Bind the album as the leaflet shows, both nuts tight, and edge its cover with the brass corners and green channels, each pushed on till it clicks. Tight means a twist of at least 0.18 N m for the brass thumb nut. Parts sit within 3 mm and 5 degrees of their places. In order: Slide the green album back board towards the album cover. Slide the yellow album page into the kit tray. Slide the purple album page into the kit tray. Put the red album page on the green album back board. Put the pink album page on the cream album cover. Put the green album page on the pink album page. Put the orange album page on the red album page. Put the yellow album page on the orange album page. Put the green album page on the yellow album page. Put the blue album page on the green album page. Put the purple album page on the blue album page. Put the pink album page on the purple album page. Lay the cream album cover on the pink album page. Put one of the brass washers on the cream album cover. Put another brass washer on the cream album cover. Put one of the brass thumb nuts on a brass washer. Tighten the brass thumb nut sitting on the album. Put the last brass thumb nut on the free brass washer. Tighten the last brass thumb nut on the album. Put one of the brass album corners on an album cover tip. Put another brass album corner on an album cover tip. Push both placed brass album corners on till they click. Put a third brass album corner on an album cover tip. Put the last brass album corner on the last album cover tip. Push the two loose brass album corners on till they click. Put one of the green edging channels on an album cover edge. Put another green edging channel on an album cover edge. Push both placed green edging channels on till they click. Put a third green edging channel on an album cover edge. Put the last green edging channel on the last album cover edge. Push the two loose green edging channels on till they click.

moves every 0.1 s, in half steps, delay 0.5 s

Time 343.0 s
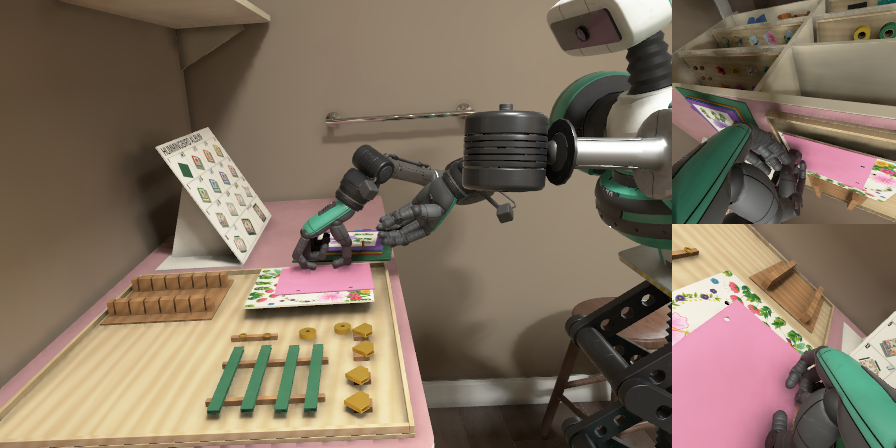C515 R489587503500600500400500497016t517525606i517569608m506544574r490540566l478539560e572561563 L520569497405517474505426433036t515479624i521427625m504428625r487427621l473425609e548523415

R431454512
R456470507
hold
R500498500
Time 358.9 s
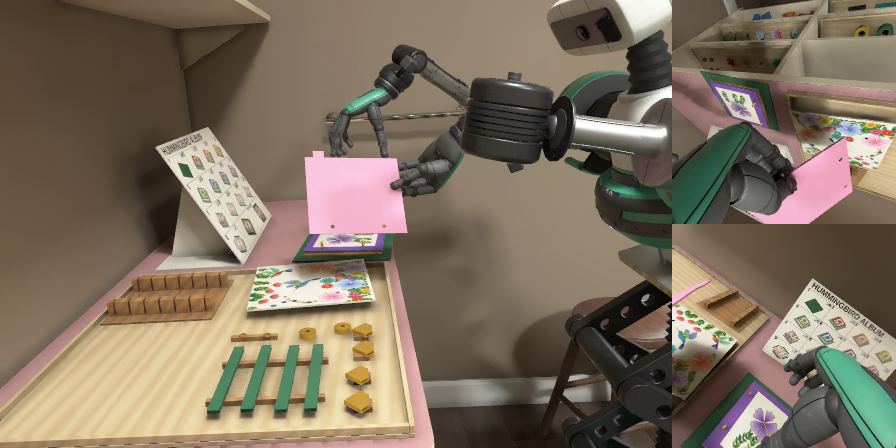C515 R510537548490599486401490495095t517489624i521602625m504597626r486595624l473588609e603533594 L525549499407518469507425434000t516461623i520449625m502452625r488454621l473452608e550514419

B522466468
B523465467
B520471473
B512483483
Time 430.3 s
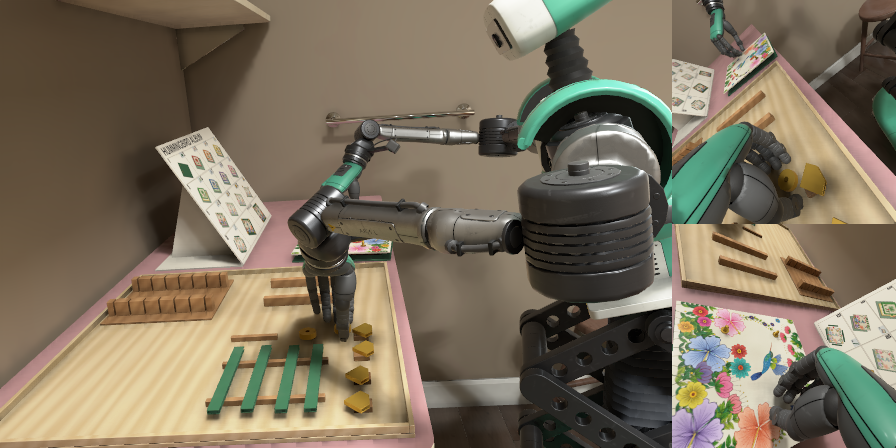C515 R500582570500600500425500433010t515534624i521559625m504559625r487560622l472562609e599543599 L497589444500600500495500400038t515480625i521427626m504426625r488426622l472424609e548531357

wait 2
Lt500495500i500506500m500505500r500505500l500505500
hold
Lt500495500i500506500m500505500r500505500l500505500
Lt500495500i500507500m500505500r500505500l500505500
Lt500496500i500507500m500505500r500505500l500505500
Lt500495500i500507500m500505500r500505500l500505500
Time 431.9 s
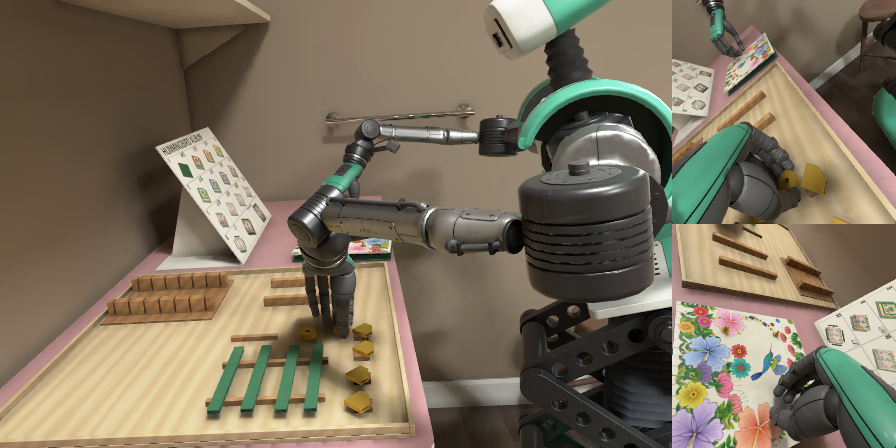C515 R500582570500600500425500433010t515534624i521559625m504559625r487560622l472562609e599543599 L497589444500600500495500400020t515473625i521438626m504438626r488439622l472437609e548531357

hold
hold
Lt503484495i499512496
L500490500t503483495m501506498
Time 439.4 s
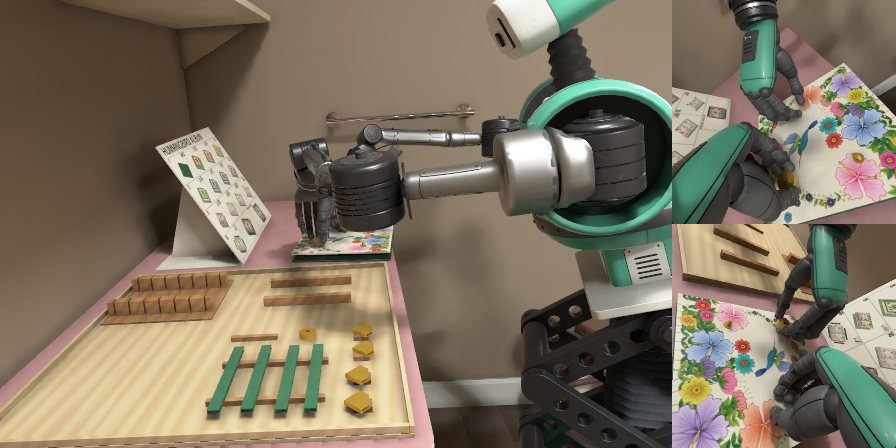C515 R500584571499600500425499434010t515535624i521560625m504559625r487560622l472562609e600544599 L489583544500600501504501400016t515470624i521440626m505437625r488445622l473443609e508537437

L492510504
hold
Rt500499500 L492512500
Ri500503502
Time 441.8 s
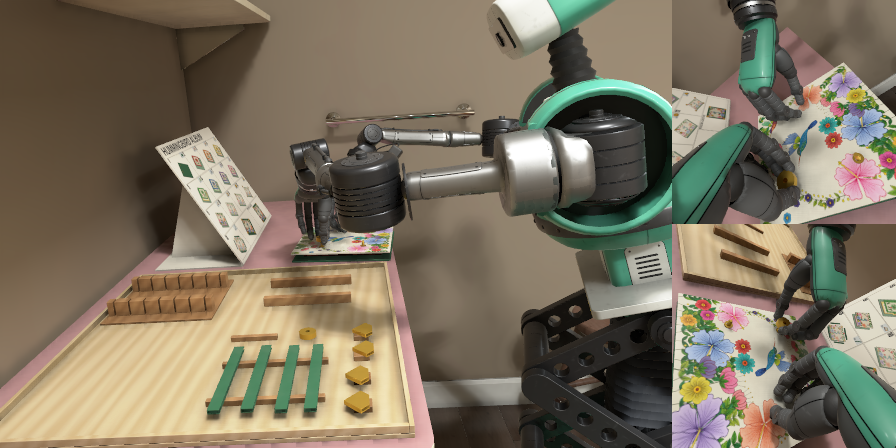C515 R501584571498600501425499434009t515535624i521560625m504559625r487560622l472562609e600544599 L489583544500600501504501400015t516470625i521441626m505438624r488445622l473443609e508537438

Rt500499501 L494510500496500499500
L491510501
R501540503 L491512501
Lt501480493
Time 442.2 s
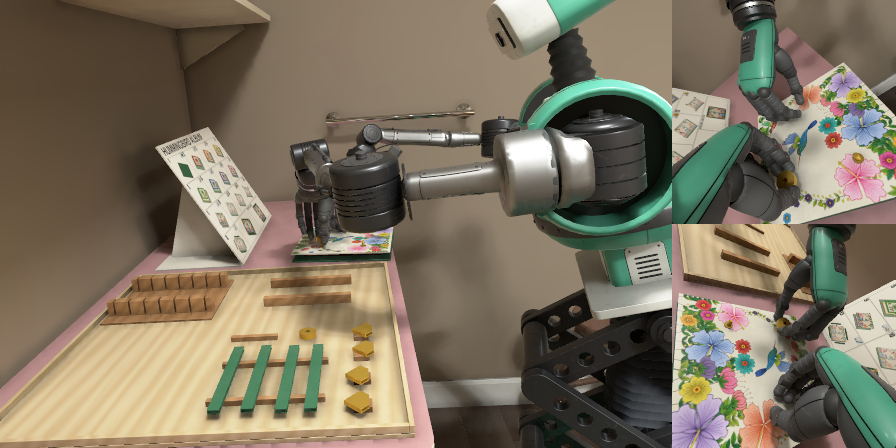C515 R500584571499600500426499433010t515534624i521560625m504559625r487560622l472562609e599544599 L489583544500600501504501400015t516470625i521441626m504438624r488445622l473443609e508537438

L492514500
hold
L492514498
L494514498
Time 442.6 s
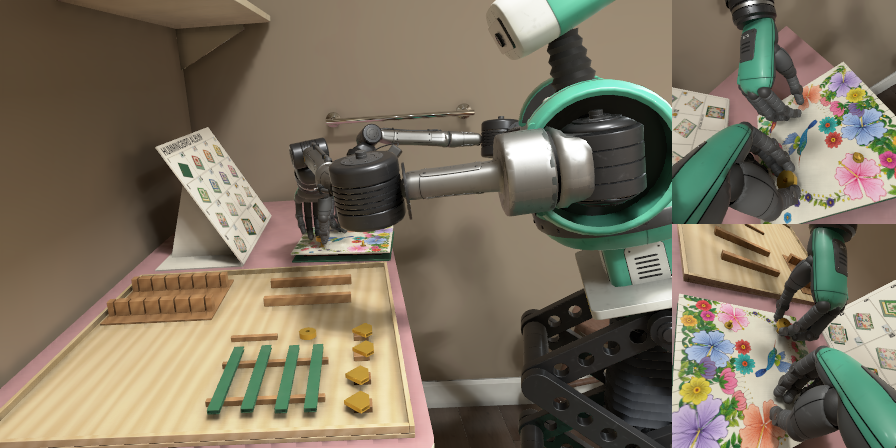C515 R500584571499600500426499433009t515534624i521559625m504559625r487560622l472562609e599544599 L489583544500600500504500400015t517470624i521441626m504438625r488445622l473443609e508537438

Rt500498501 L494514498
L496514499
Lt500481494i498514495m500507498
L497514501
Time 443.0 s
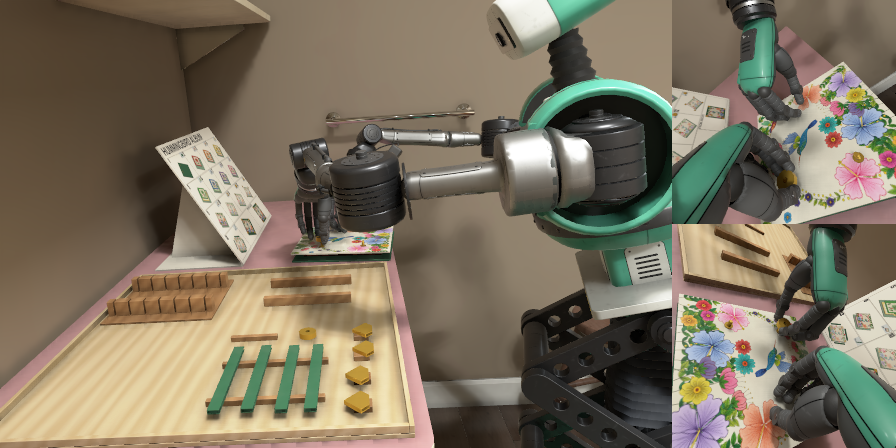C515 R501584571499600500426499433009t515535624i521559625m504559625r487560622l472562609e599544599 L489583544500600500503500400015t517469624i521440626m504437625r488445622l473443609e508537438

hold
L495514503
Rt500497500 L494514505
L492514504
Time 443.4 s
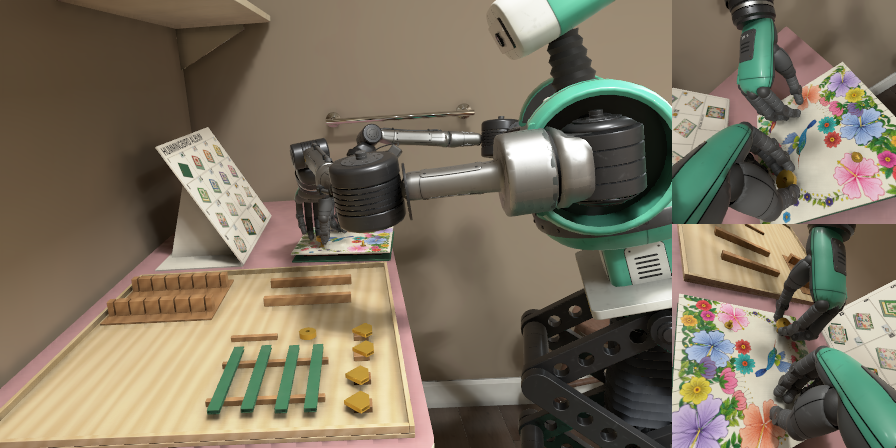C515 R501584571499600500426499433009t515535625i521559625m504559625r487560622l472562609e599544599 L489583544500600500504500400015t516469624i521440626m504437625r488445622l473443609e508537438

L492514504
L491514503
hold
Ri501507502 L489514501
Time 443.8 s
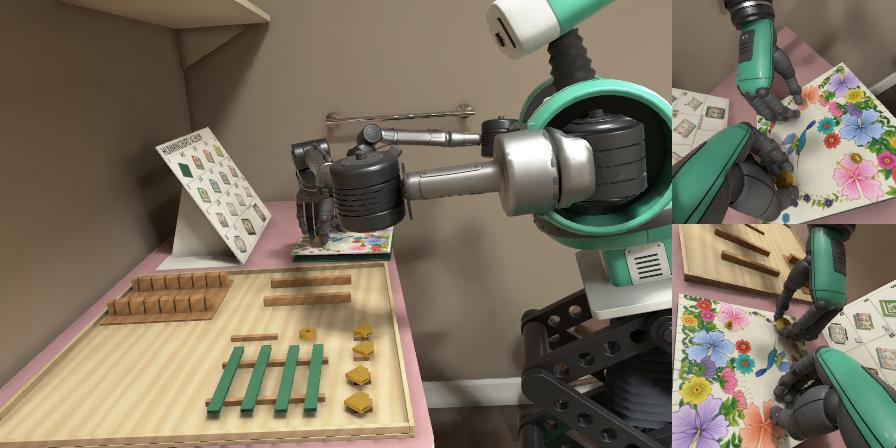C515 R501584571499600500426499433009t515535625i521559625m504559625r487560622l472562609e599544599 L490583544500600500504500400016t514470624i520440626m504437625r488445622l473443609e508537438

Rt500499501
L490516499e499496497
Ri501507502 L490516497
Ri501507502 L492516498
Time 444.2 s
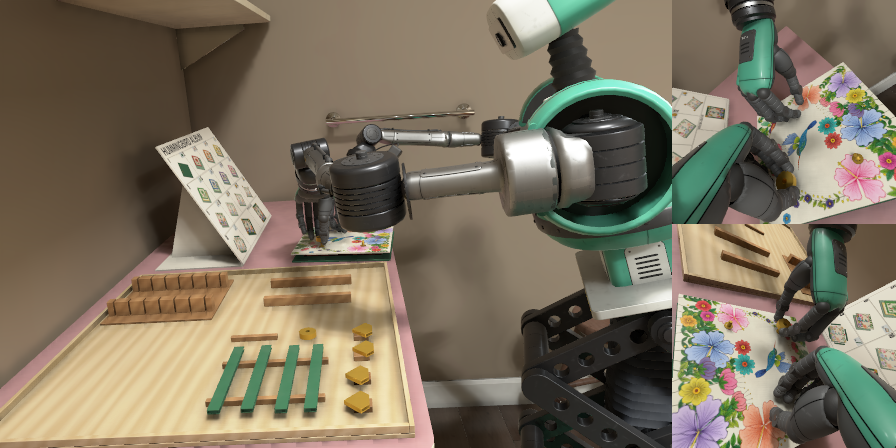C515 R500584570498600500426499433010t515533624i521558625m504559625r487560622l472562609e599544599 L489583544500600500504500400016t515470625i520441626m504438625r488445622l473443609e508537438

L495516496
hold
Ri500507502 L494516498
L496516499
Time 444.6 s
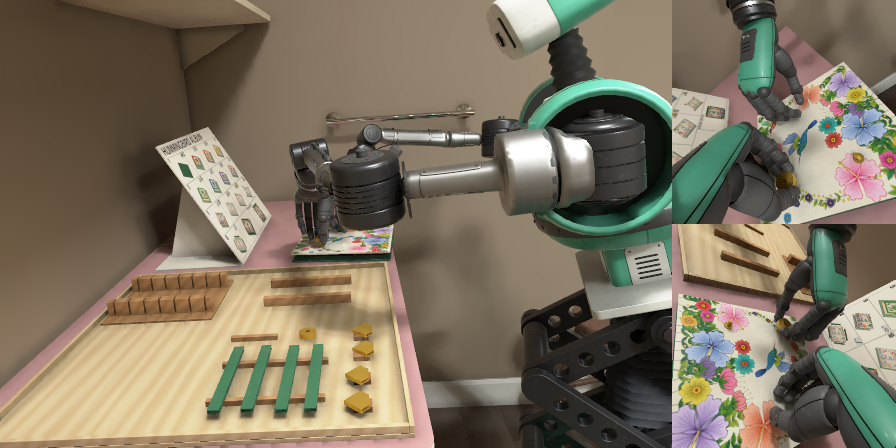C515 R500584571498600500426499433010t515534624i521559625m504559625r487560622l472562609e599544599 L489583544500600500503500400016t515470624i520441626m504438625r488445622l473443609e508537438

L497516501
hold
L495516503
L494516505
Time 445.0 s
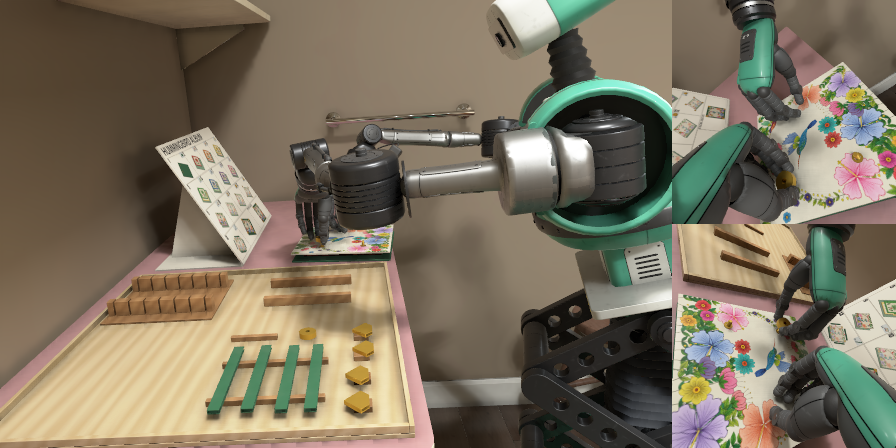C515 R500584571499600500426499433010t515534624i521559625m504559625r487560622l472562609e599544599 L489583544500600500504500400016t515470624i520441626m504438625r488445622l473443609e508536438

L494516505
L492516504i500512496
hold
Rt500498501i501508502 L491516503
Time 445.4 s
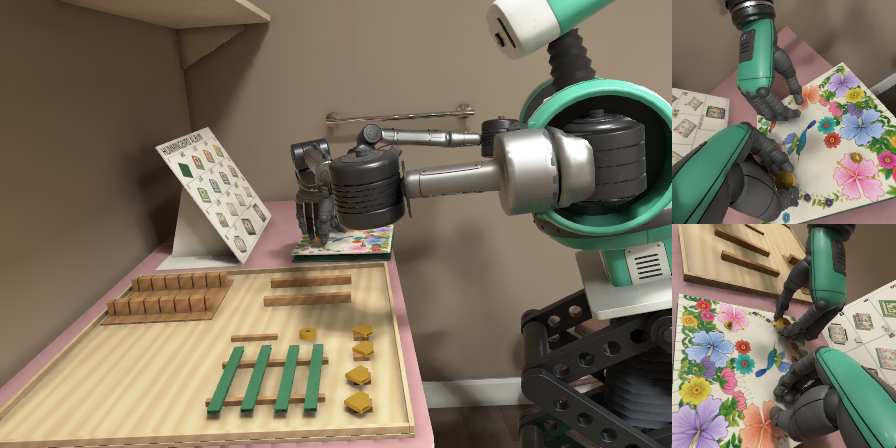C515 R500584571499600500426499433010t515534624i521559625m504559625r487560622l472562609e599544599 L490583544500600500504500400015t514470624i520441626m504438625r488445622l473443609e508536438

L489518501
hold
L492518500
hold
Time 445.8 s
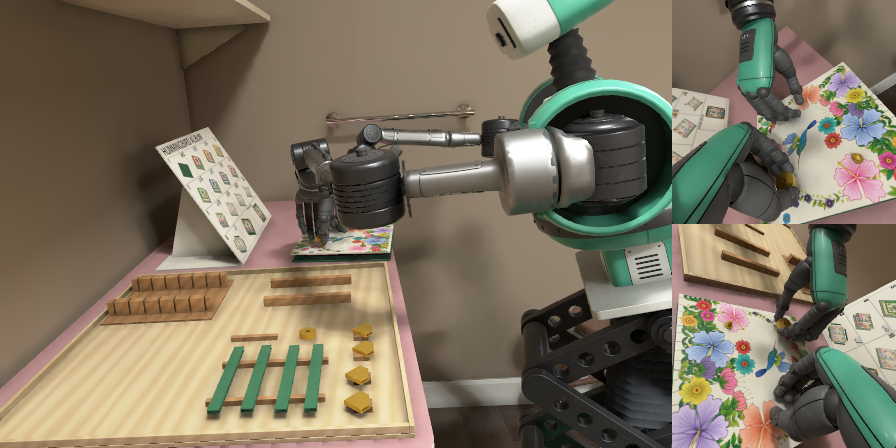C515 R500584570499600500426499433010t515534624i521559625m504559625r487560622l472562609e599544599 L489583544500600500504500400016t515470625i520441626m504438625r488445622l473443609e508536438

L492518498
L495518496
Rt500497501
L496518499
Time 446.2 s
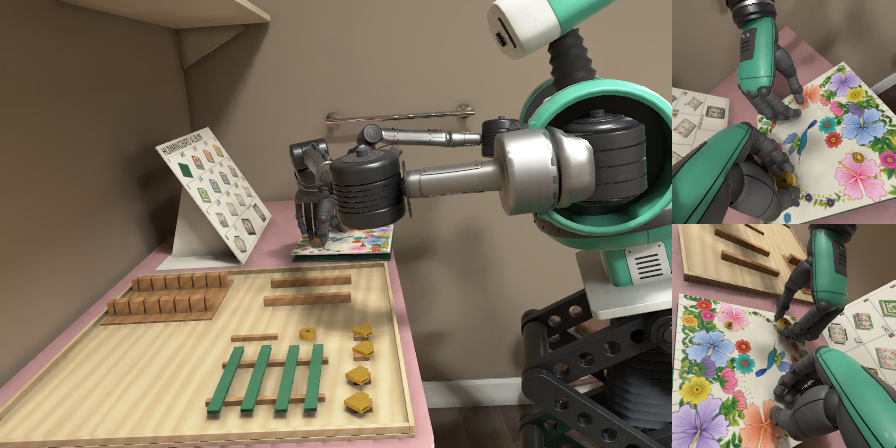C515 R501584571499600500426499433009t515535624i521560625m504559625r487560622l472562609e599544599 L489583544500600500504500400015t515470625i520441626m504438625r488445622l473443609e508537438

Rt499496501
L497518501
hold
L497518503
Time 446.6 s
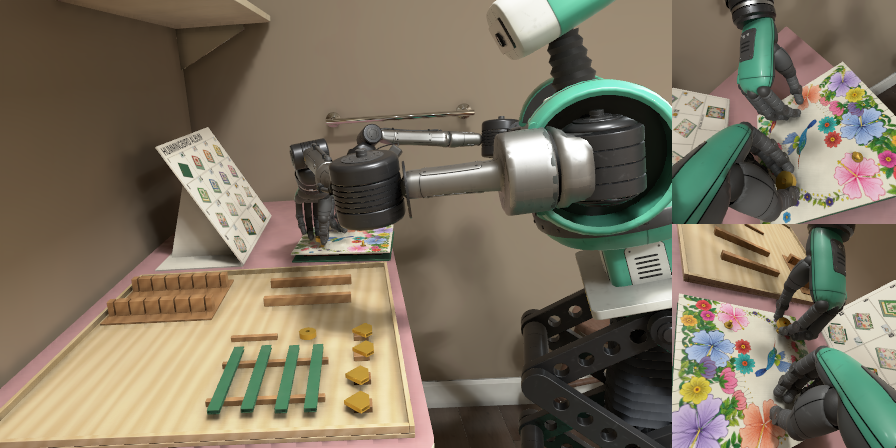C515 R501584571499600500426499433009t515535624i521560625m504559625r487560622l472562609e599544599 L489583544500600500504500400015t515470624i520441626m504438625r488445622l473443609e508537438

L494518505
hold
L492516504
L491516503
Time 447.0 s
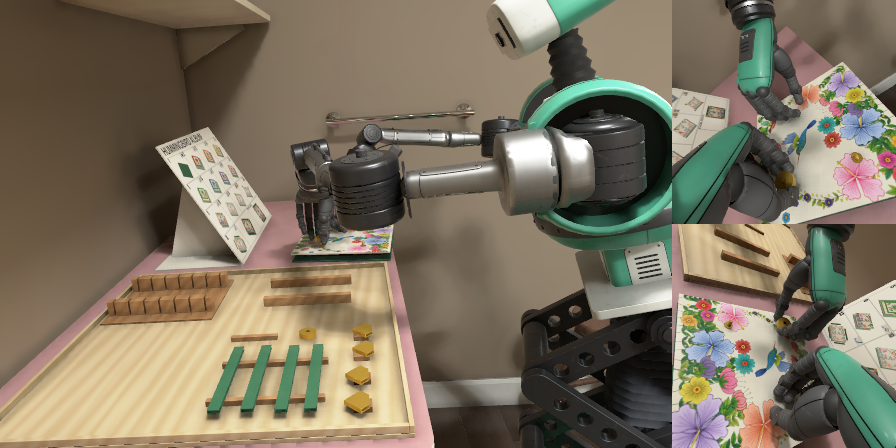C515 R500584571499600500426499433009t515535624i521560625m504559625r487560622l472562609e599544599 L490583544500600500504500400015t514470624i520441626m504438625r488445622l473443609e508537438

L489516503
L489516501
L489516501
Rt499495500 L490516499
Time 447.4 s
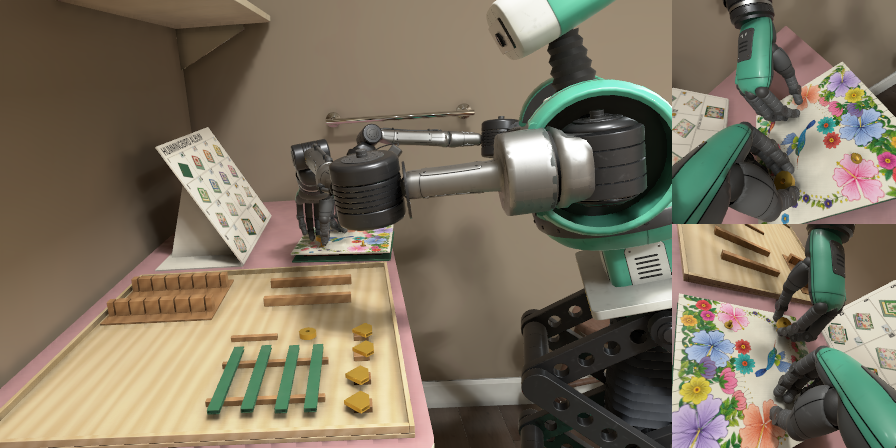C515 R500584571499600500426499433009t515535624i521559625m504559625r487560622l472562609e599544599 L490584544500600500504500400015t515470624i520442626m504438625r488445622l473443609e508537438

L490516497t499479493i500510496
Rt499495501
Ri500508502 L492518498
Rt500501500i500501500m500499500 L492518498
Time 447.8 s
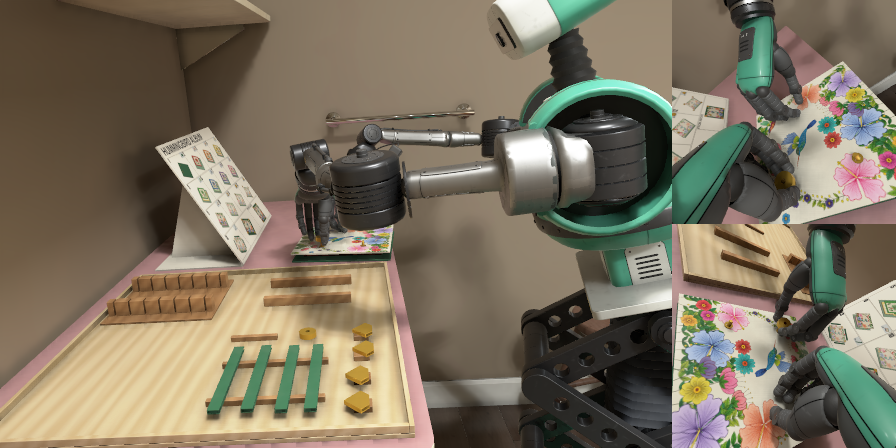C515 R501584571499600500426499433009t515535624i521560625m504559625r487560622l472562609e599544599 L489584544500600500504500400015t516470625i520442626m504438625r488445622l473443609e508537438

Rt501508498i500496499m500498499
Rt501512496i500493498m500497499 Lt500481494i500511496m501508497
hold
L492516498
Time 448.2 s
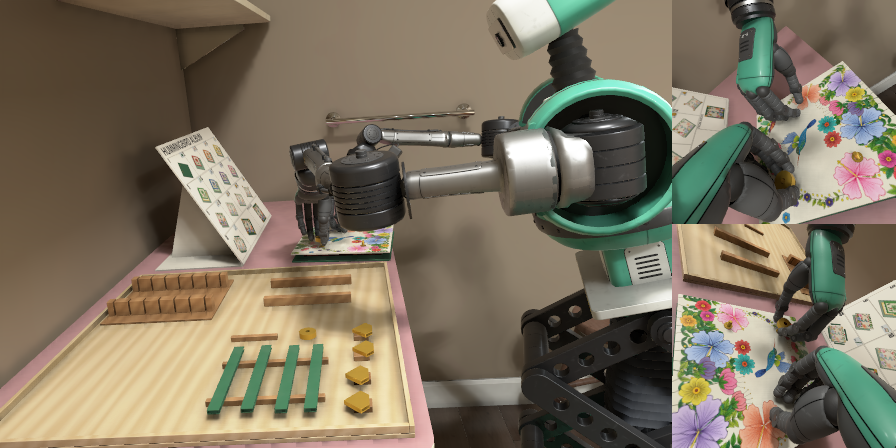C515 R500584570498600500426499433010t515533624i521559625m504559625r487560622l472562609e599544599 L489584544500600500503500400015t515470624i520441625m504438625r488445622l473443609e508537438

Rt499491503i500505502m499504502
R506538506i500506503m499506503 L494518500
R506540506i500507503m499507502 L495518503
Rt500491503i501508503m500507502 L495518503
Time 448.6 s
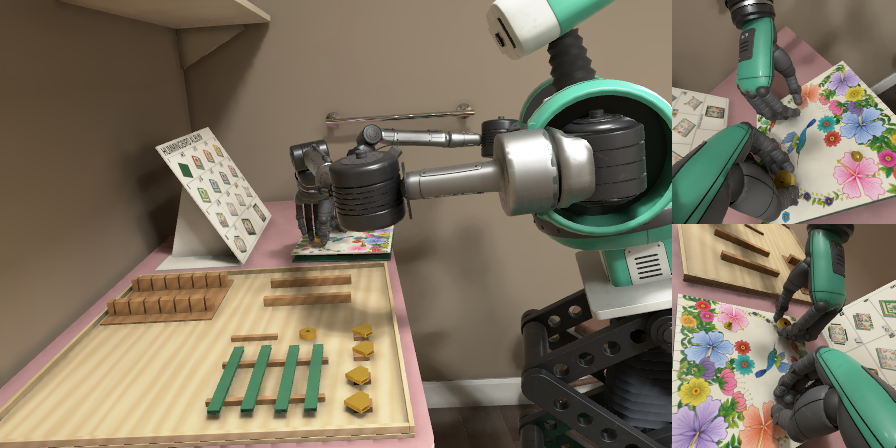C515 R500585570498600499426498433000t516543621i521555623m505556624r487560622l472562609e599544599 L489584544500600500504500400015t515469624i521442625m504437625r488445622l473443609e508537438

Rt500491503m500507502 L495518503
Rt500489503i501509503
Rt500488504i501510504m500505503
Rt499486504i501511504 Lt502480494
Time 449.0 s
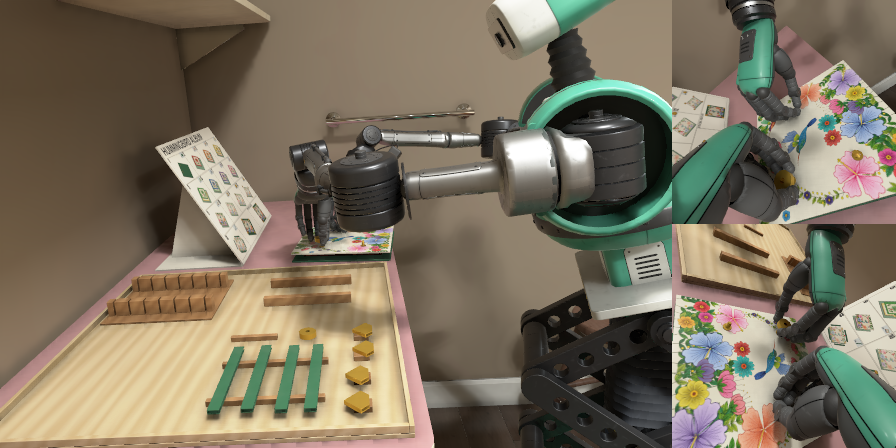C515 R500585570498600499426498433001t515540622i521555624m504557624r487560622l472562609e599544599 L489584544500600500504500400015t514469624i521442625m505437625r488445622l473443609e508537438

Rt499486504 L495514503
Rt499485503i501512503 L493510502
R505544506t499484503i501513503m499504502 L497510503
Rt499484503 L498510506
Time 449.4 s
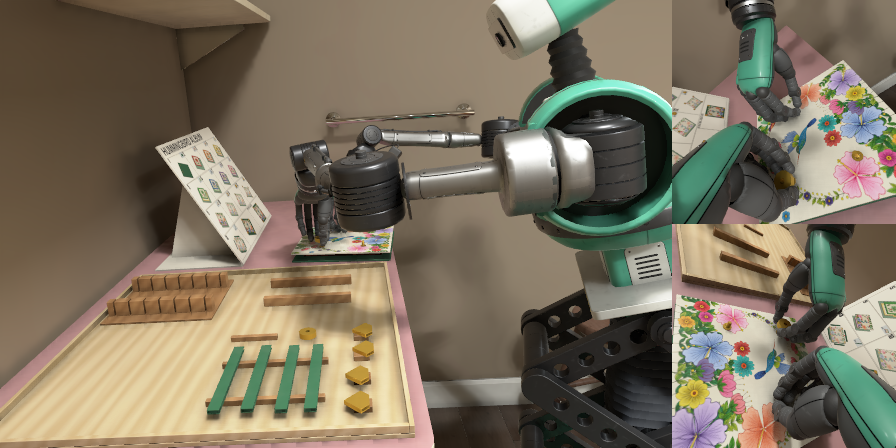C515 R500585570498600500426498433002t515540622i521556624m504559624r487560622l472562609e599544599 L489584544500600500504500400015t514470624i521442625m505437625r488445622l473443609e508537438

R505542506t499483503i501514503 L498512506
Rt499483503
Rt499483503i501514503m500503502
Rt499483503i501514503
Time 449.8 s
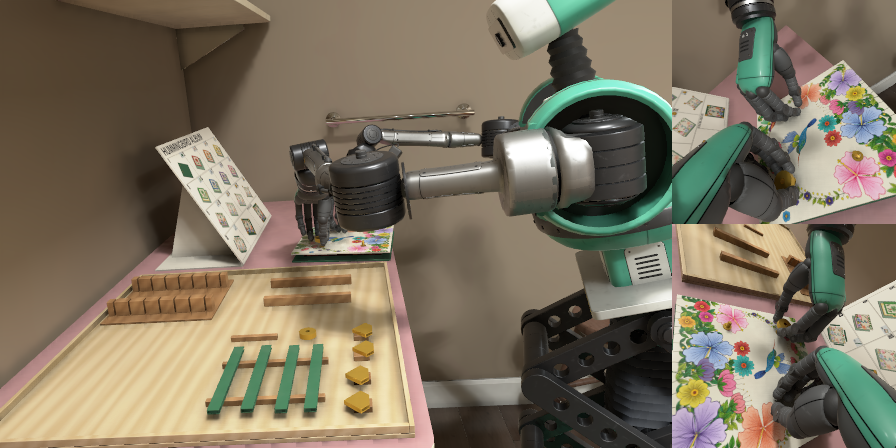C515 R500584570498600500426498433004t516538623i521556625m504560625r487560622l472562609e600544599 L489584544500600500504500400015t514470624i521442625m505437625r488445622l473443609e508537438

L496510505
Rt499483503i500515503 L498508506i499509497
Rt499482503 L498506506
Rm500503502 L498504508
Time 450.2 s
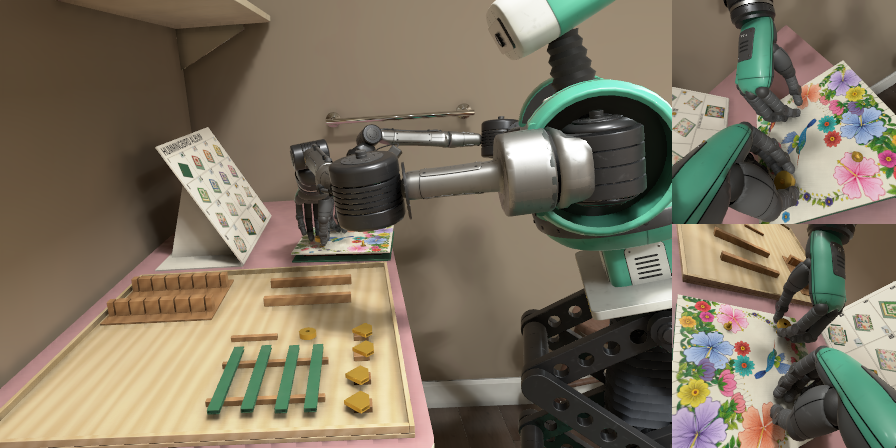C515 R500584570498600500426499433008t515536624i521558625m504560625r487560622l472562609e599544599 L489584544500600500504500400015t514470624i521442625m505437625r488445622l473443609e508537438

Rt498483503 L497504510
R505542506t498483502i501513502 Lt502483495i499508498
Rm500502501
Ri501511502
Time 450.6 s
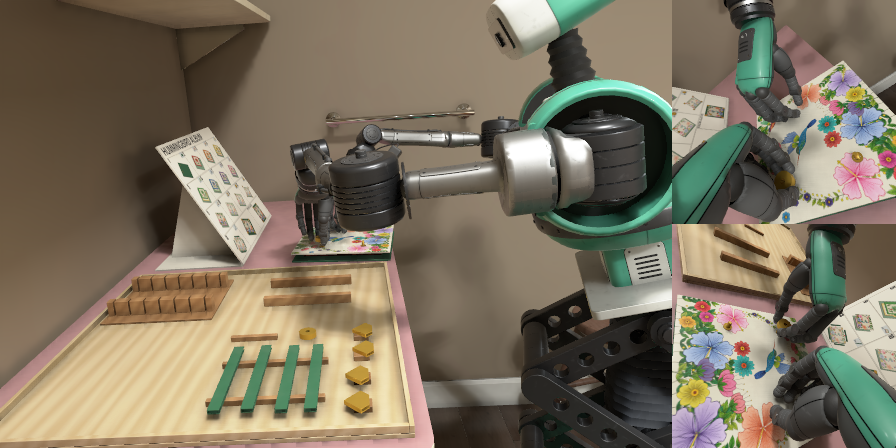C515 R500584570498600500426499433009t515535624i521559625m504560626r487560622l472562609e599544599 L489584544500600500504500400015t514470624i521442625m505437625r488445622l473443609e508537438

hold
Rt498487502i501509502
Rt498488502i501508502m499501501
Ri501507502 L494506505
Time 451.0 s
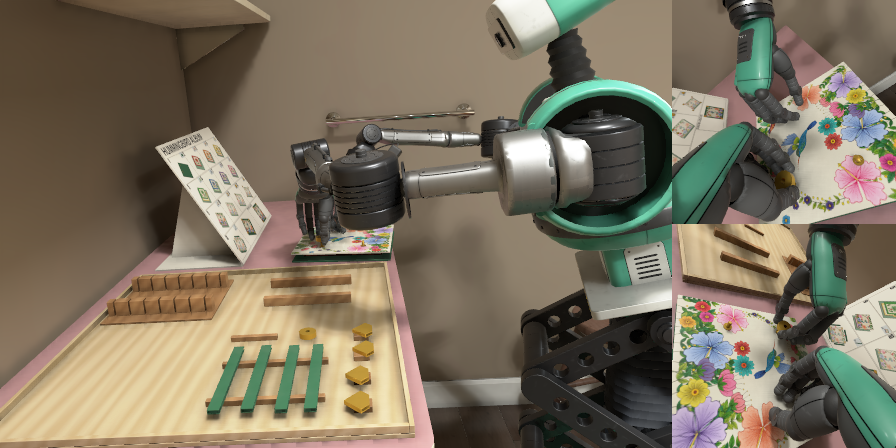C515 R500584570498600500426499433014t515532625i521562626m504560626r487560622l472562609e599544599 L490584545500600499504499400015t515469624i521441626m505437626r488445622l473443609e508537439

Rt498489502 L494508506
Rt498490502i500506502m500501500 L494508506t501482494i500510496m500508496
Rt498491502 Lt500480493i500511496
Ri500505502
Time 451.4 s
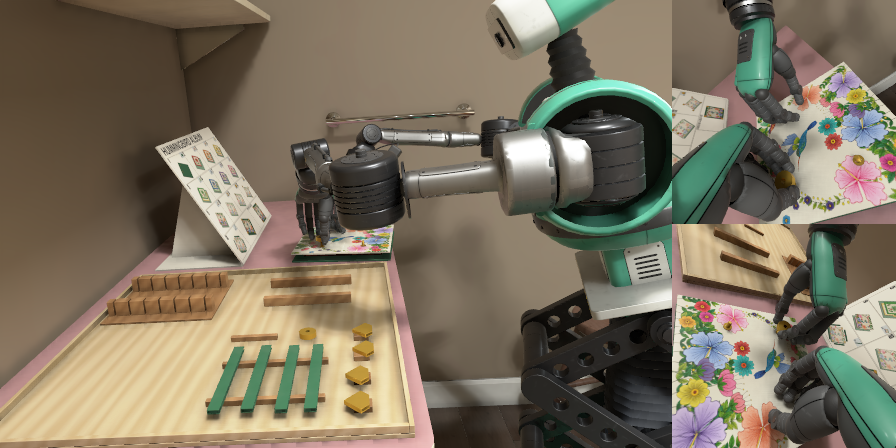C515 R500584570498600500426499433015t515531625i521563626m504560626r487560622l472562609e599544599 L490584545500600499504499400015t515469624i521441626m505437626r488445622l473443609e508537439

R503542505t498492501i501505501m500499499
Ri501504501
Rt498493500 L494506505
R505542506t498494501i501504501 L495502503
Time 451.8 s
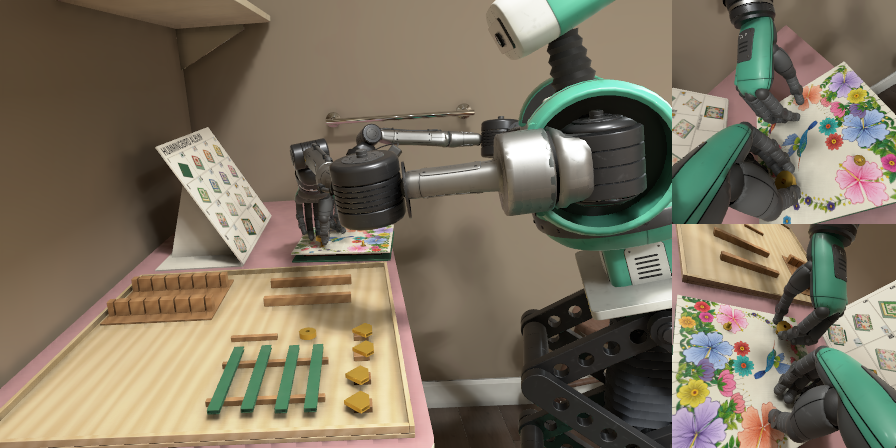C515 R500584570498600500426499433015t515531625i521562626m503561626r487560622l472562609e599544599 L489584545500600499504499400015t516470625i521442626m504438625r488445622l473443609e508537440

Rt498495501i501504500 L495500503
Rt498496501 L495498503
Rt498497501i500503500 L497498503
Ri500501500 L497500501
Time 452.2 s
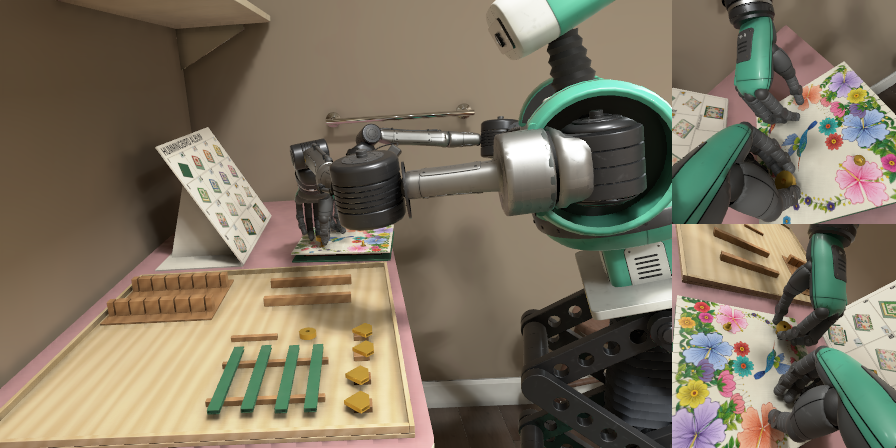C515 R500584570498600500426499433015t515530625i521561626m504560625r487560622l472562609e599544599 L489584545500600499504499400015t516470624i522442626m504438625r488445622l473443609e508537440

Ri500500501
Rt498497500i500499500
Ri500498500
Rt498498500i500498500 L494506505494500492500
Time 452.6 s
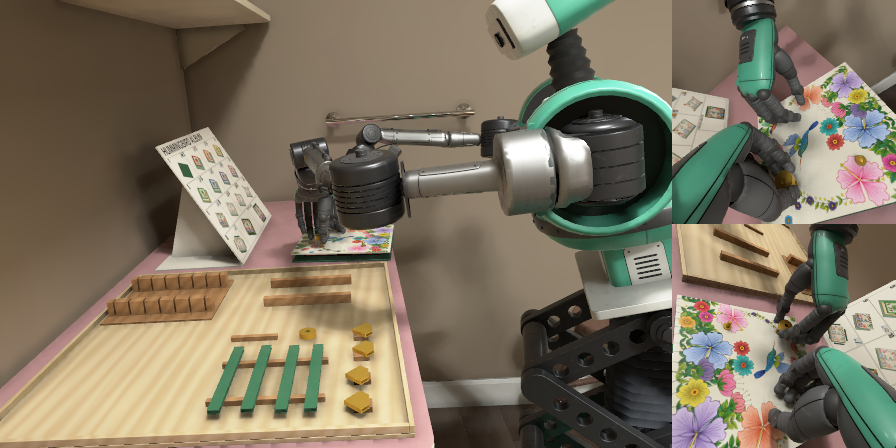C515 R500584570499600500425499433015t515532625i521563626m504560625r487560622l472562609e599544599 L489583545500600499504499400015t515469624i522442626m504437625r488445622l473443609e508537439

Rt498499500i500498500 L494508505488500484500
Rt498500500i500497500 L495508503490500484500
Rt498501500 L497508503495500490500
Rt498502500i500497500 L495508503497500495500
Rt498503500i500497500 L497508503
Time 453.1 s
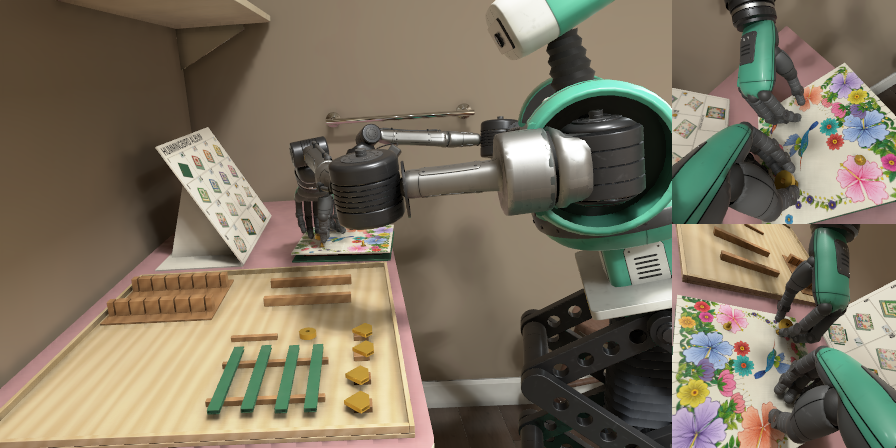C515 R500584570499600500426499433015t515531625i521562626m504560625r487560622l472562609e599544599 L489583545501600499504499400015t515469624i522442626m504437625r488445622l473443609e508536440

Rt498504500i500496500
Rt498505500 L497508503
Ri500496499
Rt498506499i500495498 L497510503
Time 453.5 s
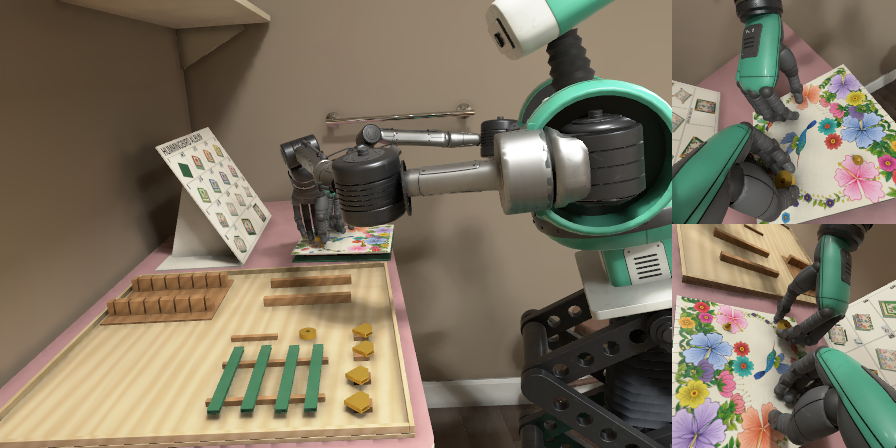C515 R500584570499600500426499433015t515530625i521562626m504560625r487560622l472562609e599544599 L489584544509599494504493400015t515469624i522442626m504437625r488445622l473443609e509537443

hold
Rt499505499 L495510503
Ri500501500 L495512503
Ri500503501 L495510503
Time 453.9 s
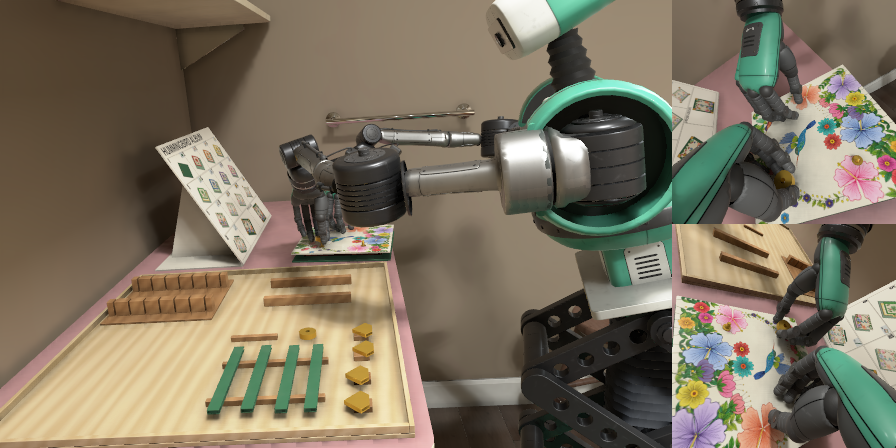C515 R500584570498600500425498433014t515531625i521561627m504560625r487560622l472562609e599544599 L489584544510599493503493400015t515469624i522442626m504437625r488445622l473443609e509537444

R500538500t499501500
Rm501500501 L495506503
Rt499500500i500503501
Ri500504501
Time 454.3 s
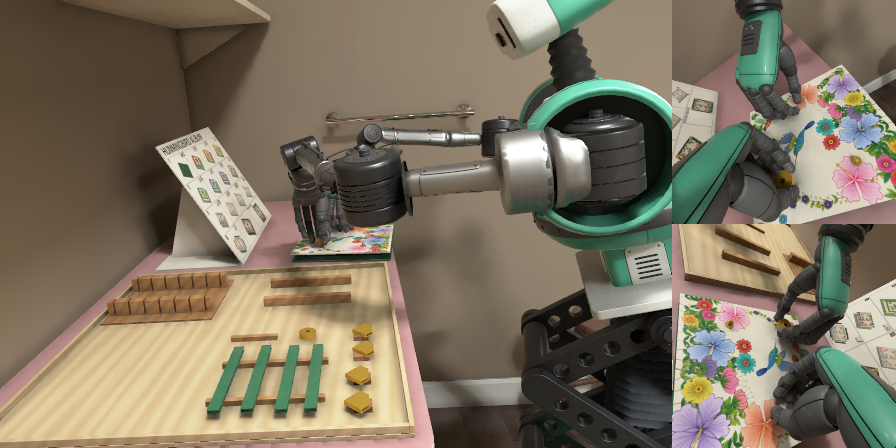C515 R501584571500600501425500433007t515536624i521556625m504560625r487560622l472562609e599544599 L490585545510599493503493400015t515469624i522442626m504437625r488445622l473443609e510537444

Rt499500500
Rt499500500i500505501
Rt499499500 Lt501487497i499507498m500506498
Ri501505501 Lt500497499i500502499m500501499
